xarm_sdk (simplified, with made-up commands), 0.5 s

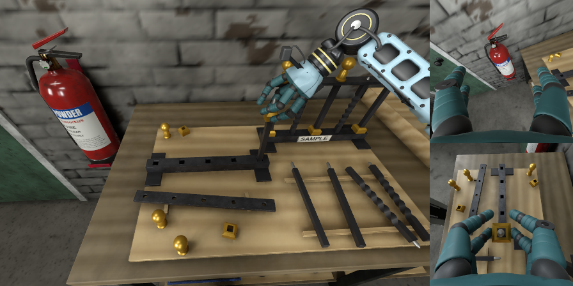R 530 -155 249, -2 63 -78, 100 1 -2, 23, tips 19 -20 131, 19 20 131, -19 22 132, -19 -22 132. L 395 459 461, 86 6 -51, -14 -93 -35, 112, tips 19 66 131, 19 -66 131, -19 -66 131, -19 66 131. Base. Head -3 46. Camera 133 -2 546, 69 -3 -72, -4 -100 0
right.set_servo_cartesian([529.9, -155.0, 249.3, -178.5, -39.0, 89.6])
right.set_gripper_position(178)
right.move_thumb(18.6, -19.6, 130.8)
right.move_index(18.6, 20.0, 130.8)
right.move_middle(-18.6, 22.1, 131.6)
right.move_ring(-18.6, -21.9, 131.7)
left.set_servo_cartesian([395.4, 459.0, 460.8, -145.6, -51.7, -37.0])
left.set_gripper_position(850)
left.move_thumb(18.6, 66.1, 131.0)
left.move_index(18.6, -66.2, 131.0)
left.move_middle(-18.6, -66.2, 131.0)
left.move_ring(-18.6, 66.2, 131.0)
base.move(0.0, 0.0, 0.0)
head.move(-2.5, 46.3)

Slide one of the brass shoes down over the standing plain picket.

right.set_servo_cartesian([529.9, -160.9, 164.0, -178.4, -54.2, 89.1])
right.set_gripper_position(180)
right.move_thumb(18.5, -19.7, 130.8)
right.move_index(18.6, 20.5, 131.1)
right.move_middle(-18.6, -5.9, 119.6)
right.move_ring(-18.6, 6.1, 119.7)
left.set_servo_cartesian([395.3, 458.2, 461.3, -145.4, -51.7, -37.1])
base.move(0.1, 0.0, 0.0)
